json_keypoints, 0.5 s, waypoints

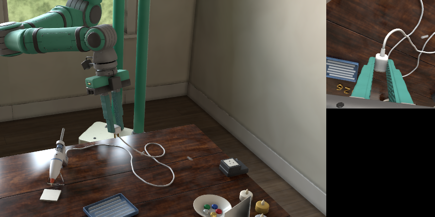R 600 402 1065, 13 25 -96, -88 47 1, 23. Camera 1736 922 1758, -85 -28 -45, -34 94 6
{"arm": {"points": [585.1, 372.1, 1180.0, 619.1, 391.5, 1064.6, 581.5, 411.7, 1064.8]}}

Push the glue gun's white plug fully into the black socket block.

{"arm": {"points": [528.2, 514.1, 1192.8, 551.2, 532.0, 1075.9, 534.7, 543.3, 1076.1]}}
